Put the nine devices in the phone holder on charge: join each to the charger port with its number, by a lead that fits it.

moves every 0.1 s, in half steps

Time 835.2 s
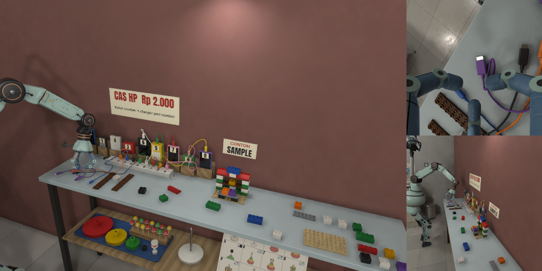C524 R347692581490593464525538589033t500476632i521512633m479513633e294585562

R500500498502510500500
R499500496502520500500
R497502495502524500500
R496502497502524500500
R497502495502522500500
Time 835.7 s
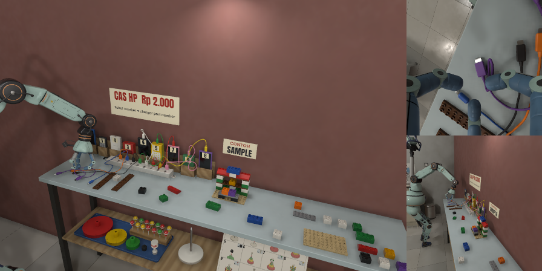C524 R346692580484593467540537584033t500476632i521512633m479513633e295586560

R495502495502522500500
R495502495500526500500
R494502497500528498500
R494502497502528498500
R492500497502528500500
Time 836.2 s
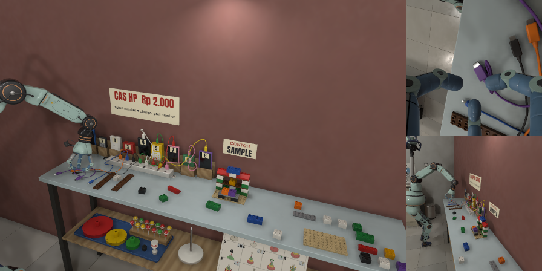C524 R344693579478594473559535572033t500476632i521512633m479513633e297585558

R493500495502530500500
R493502495502532498500
R494502497502526498500
R496500497500520500500
hold
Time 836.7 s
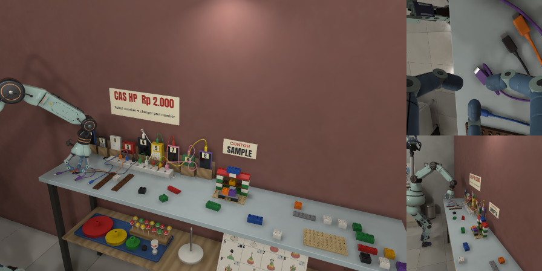C524 R342693579472594480576534556033t500476632i521512633m479513633e298584556

R500500500500504500500
hold
hold
Rt500508500
Rt500504505
